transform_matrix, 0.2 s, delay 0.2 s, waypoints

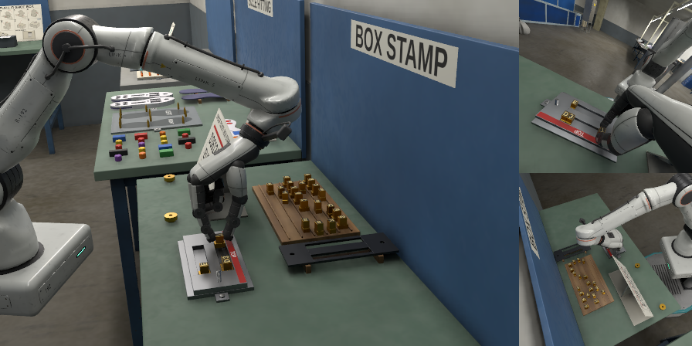R 552 -5 46, 1 -21 -98, -95 -32 5, 2, tips 21 49 177, 23 82 179, 9 63 94, -14 59 84, -31 58 76. Base. Camera 810 -1025 563, -15 92 -35, 99 15 -4
matrix: 0.326 -0.945 0.014 0.552 -0.924 -0.322 -0.207 -0.005 0.201 0.055 -0.978 0.046; gripper: 0.002; thumb: 0.021 0.049 0.177; index: 0.023 0.082 0.179; middle: 0.009 0.063 0.094; ring: -0.014 0.059 0.084; little: -0.031 0.058 0.076
base: 0.000 0.000 0.000

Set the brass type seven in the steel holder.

matrix: 0.326 -0.945 0.019 0.552 -0.923 -0.323 -0.209 -0.002 0.204 0.050 -0.978 0.041; gripper: 0.000; thumb: 0.021 0.056 0.176; index: 0.024 0.075 0.177; middle: 0.009 0.063 0.095; little: -0.030 0.057 0.077
base: 0.000 -0.001 0.000
